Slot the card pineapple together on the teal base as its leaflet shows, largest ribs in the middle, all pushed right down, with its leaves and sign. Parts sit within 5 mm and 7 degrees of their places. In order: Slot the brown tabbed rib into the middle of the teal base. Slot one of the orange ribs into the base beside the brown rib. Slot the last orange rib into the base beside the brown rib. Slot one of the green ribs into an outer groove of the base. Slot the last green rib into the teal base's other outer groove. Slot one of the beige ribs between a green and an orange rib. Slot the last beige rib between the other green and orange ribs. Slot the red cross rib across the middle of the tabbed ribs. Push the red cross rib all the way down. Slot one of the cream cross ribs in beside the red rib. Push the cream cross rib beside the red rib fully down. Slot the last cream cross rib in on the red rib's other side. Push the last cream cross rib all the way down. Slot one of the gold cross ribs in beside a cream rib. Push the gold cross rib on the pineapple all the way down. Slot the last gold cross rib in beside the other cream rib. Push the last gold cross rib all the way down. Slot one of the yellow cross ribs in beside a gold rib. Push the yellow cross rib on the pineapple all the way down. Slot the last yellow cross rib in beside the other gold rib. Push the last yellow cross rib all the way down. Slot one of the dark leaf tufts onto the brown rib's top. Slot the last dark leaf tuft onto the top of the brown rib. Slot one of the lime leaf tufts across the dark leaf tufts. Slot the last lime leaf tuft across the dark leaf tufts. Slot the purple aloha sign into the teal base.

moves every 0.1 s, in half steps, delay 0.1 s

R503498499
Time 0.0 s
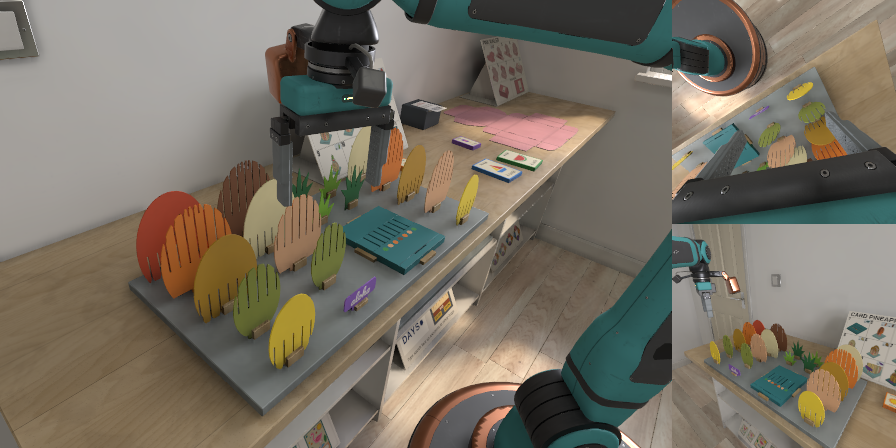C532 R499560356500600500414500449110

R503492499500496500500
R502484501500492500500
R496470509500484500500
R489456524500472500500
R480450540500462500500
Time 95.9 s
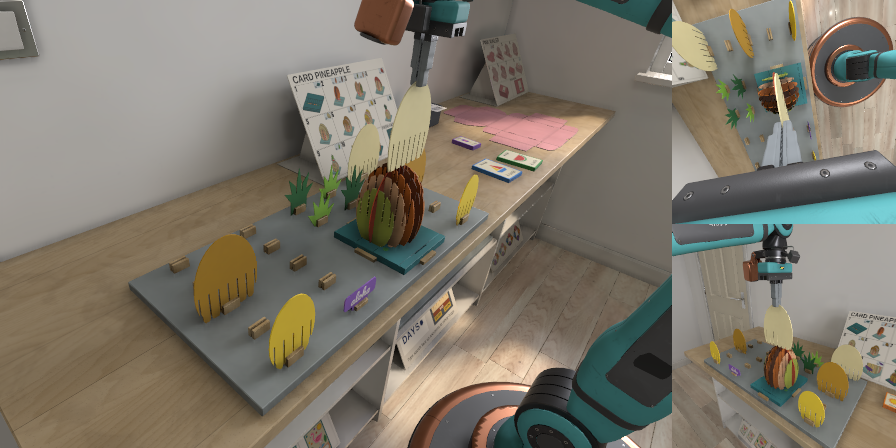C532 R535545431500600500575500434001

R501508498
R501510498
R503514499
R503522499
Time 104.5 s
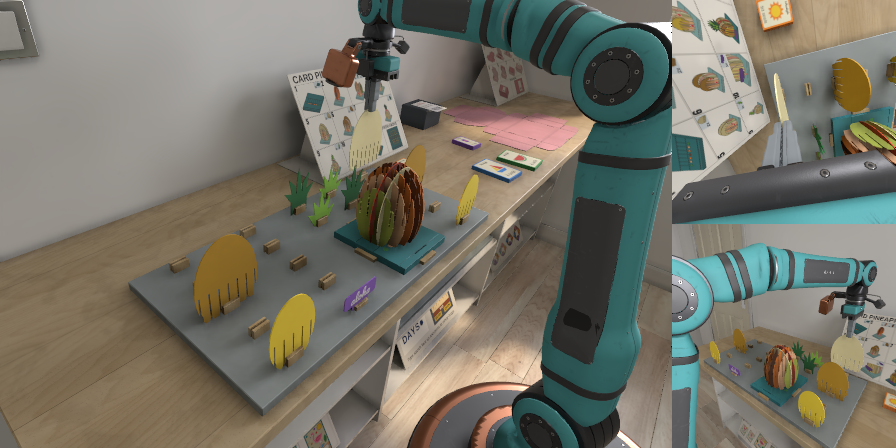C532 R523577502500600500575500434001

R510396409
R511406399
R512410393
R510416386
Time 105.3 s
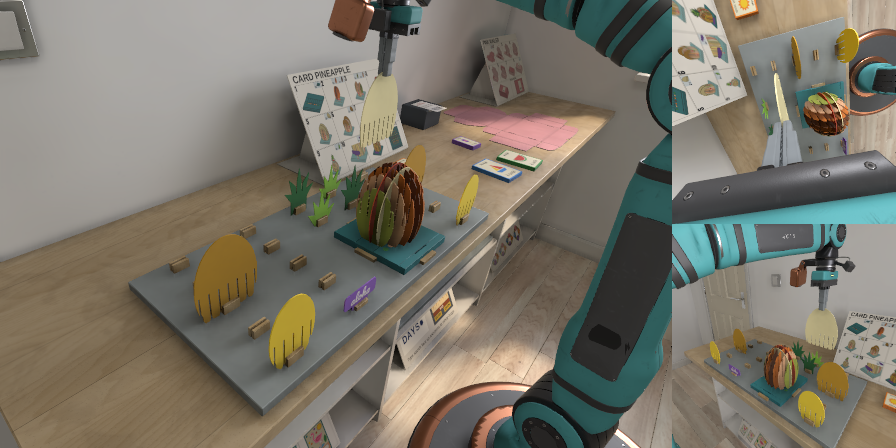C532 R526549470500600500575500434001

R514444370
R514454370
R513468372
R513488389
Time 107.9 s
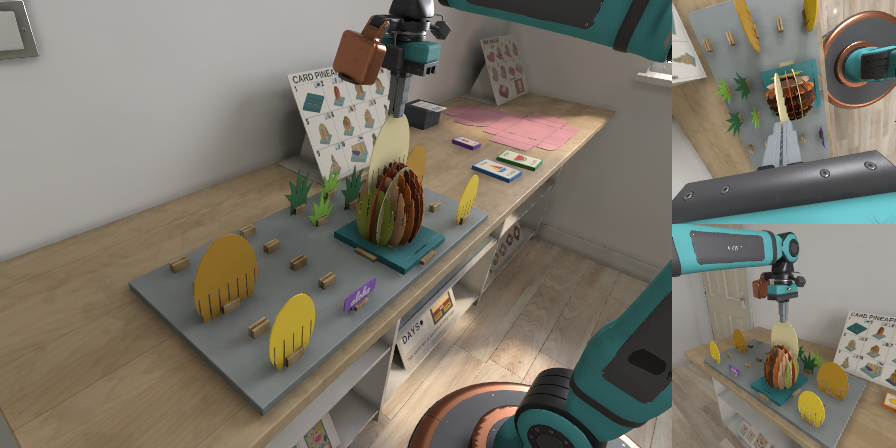C532 R528562436500600500575500434001

R501558498
R501550498
R503548499
R503550499
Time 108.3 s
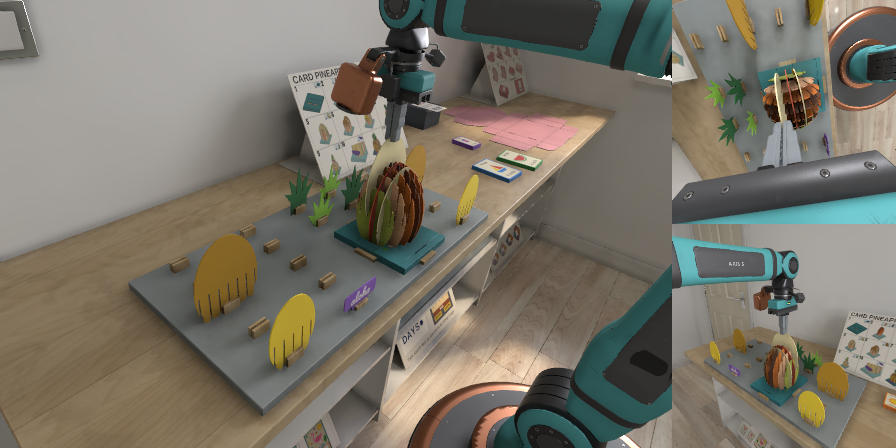C532 R528573436500600500575500434001

R503550499
R501538498
R501526498
hold
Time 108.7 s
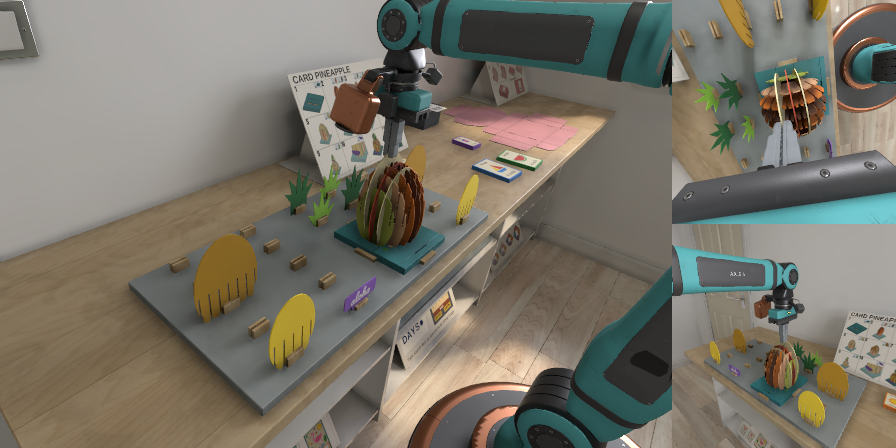C532 R528581436500600500575500434001

hold
hold
hold
R503498499499500502510
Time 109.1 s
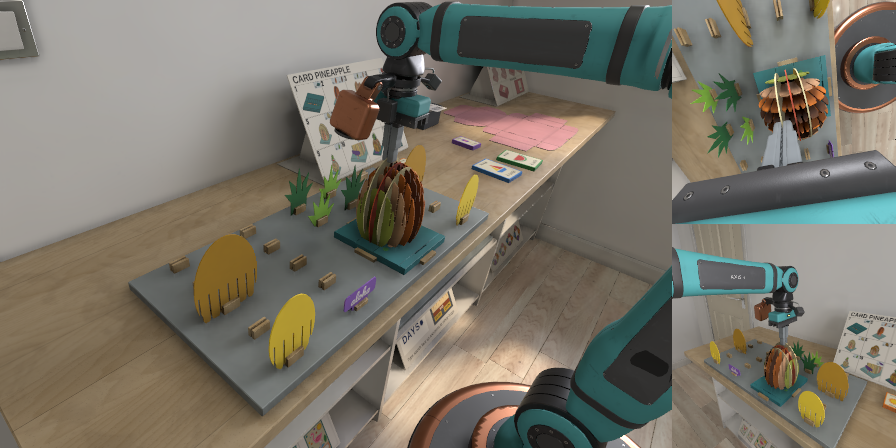C532 R528583436500600500575500434001

R503498499499500502507
hold
hold
R501496498
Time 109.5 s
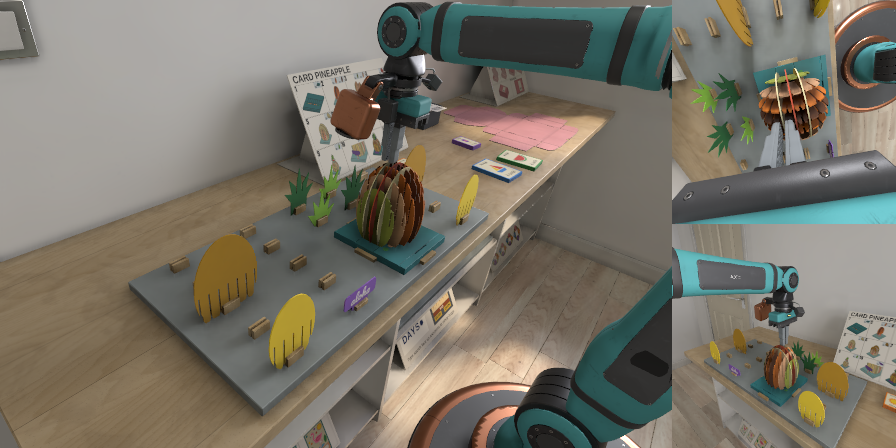C532 R528583436499600500575501434006

R501488498
R500480500501500498500
R493480506
R487488512
R487504510
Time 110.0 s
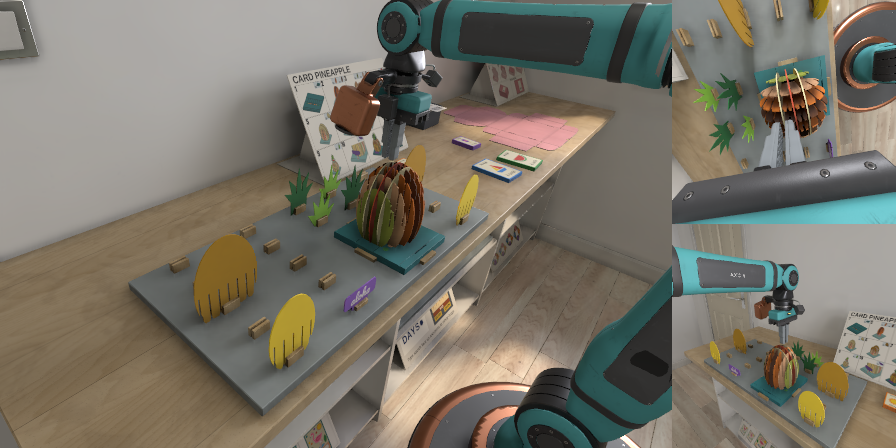C532 R528581437500600500575500434006

R493518506
R497522501
R501518498
R501510498
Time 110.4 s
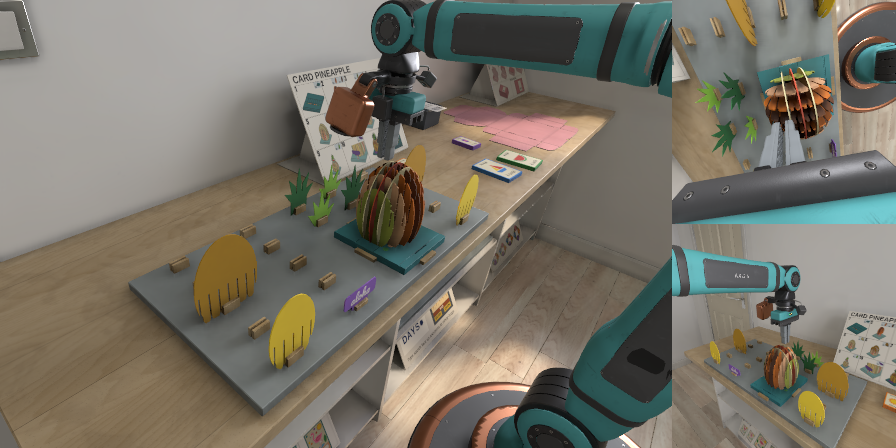C532 R526583438500600500575500434006

hold
hold
hold
R501494498
R501480498
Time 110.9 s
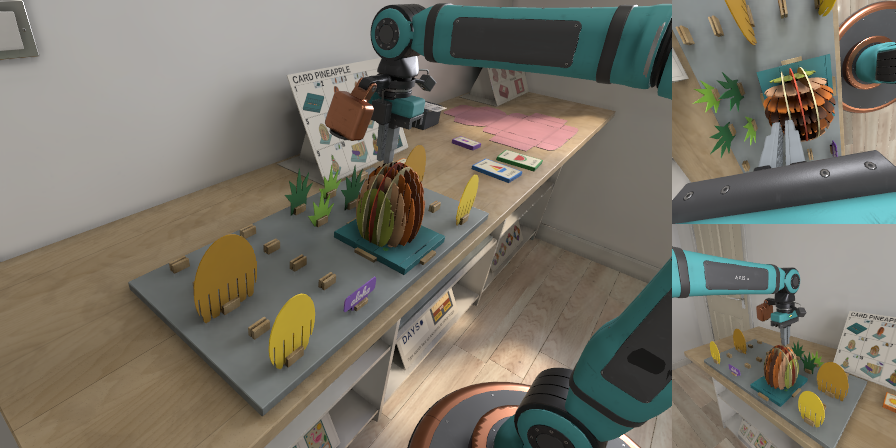C532 R526584438500600500575500434006

R488464487
R466446465
R440446438
R419454417
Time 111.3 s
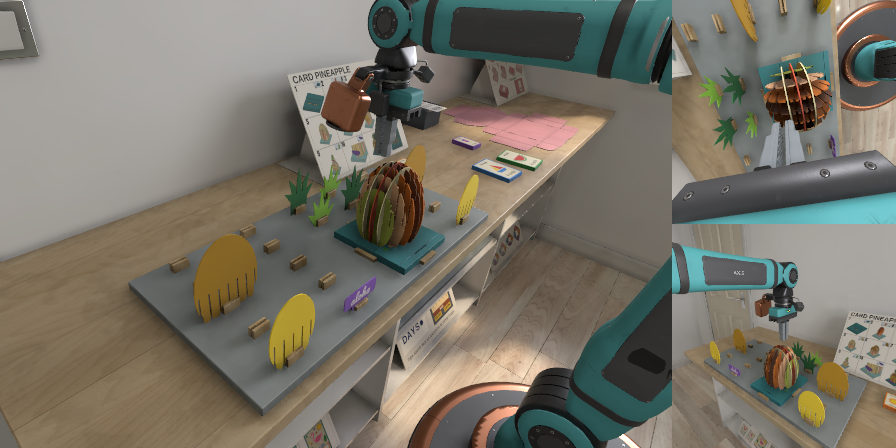C532 R523578435500600500575500434006

R404468405500500500514
R398480398
R395490395
R394496392
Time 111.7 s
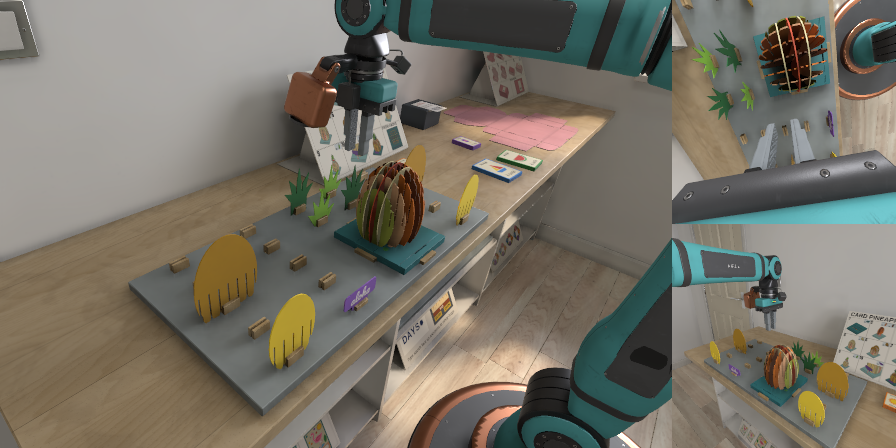C532 R506573419501600501575500434020

R394500392
R392506391
R393510394
R393514394
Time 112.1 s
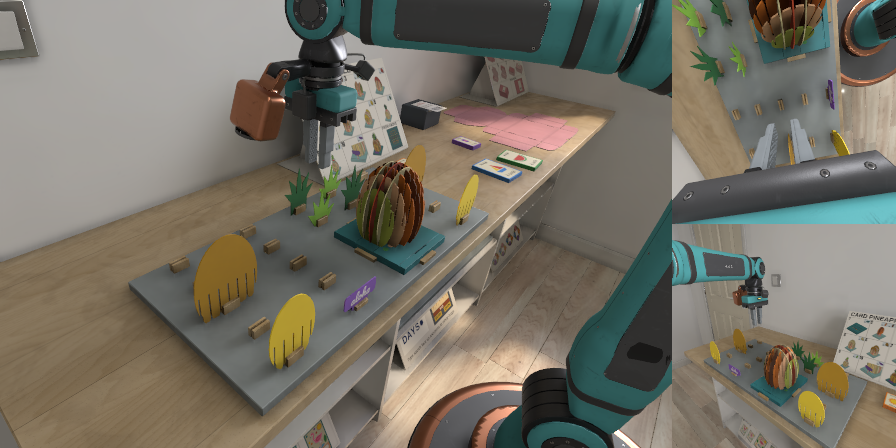C532 R491574405501600501575500434020

R395518395
R395524395
R400532399
R405538403
